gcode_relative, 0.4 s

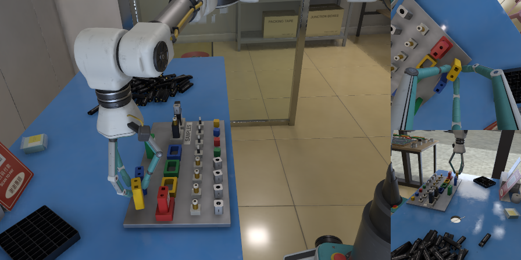R 592 121 84, 0 0 -100, 92 40 0, 23, tips 0 -19 199, 14 10 199, -15 10 199. Base. Camera 338 584 538, 20 -82 -54, -98 -20 -6

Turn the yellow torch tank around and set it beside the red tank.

G91 G1 X-11.5 Y-13.5 Z4.7 A0.2 B0.1 C36.1 S8.7
